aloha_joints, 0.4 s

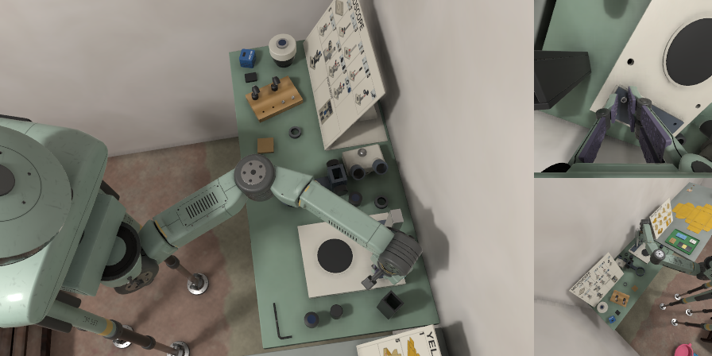R joints -48 98 92 74 86 94 104, 822 143 50, -3 9 -99, -78 63 8, 16. Torso joints 599. Base. Camera 708 -187 1295, -18 39 -90, 97 21 -10
[-0.843, 1.713, 1.606, 1.289, 1.496, 1.647, 1.811, 0.13, 0.599, 0.000, 0.000, 0.000]

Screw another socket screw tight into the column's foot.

[-0.848, 1.729, 1.627, 1.292, 1.472, 1.624, 0.907, 0.13, 0.599, 0.000, 0.000, 0.000]
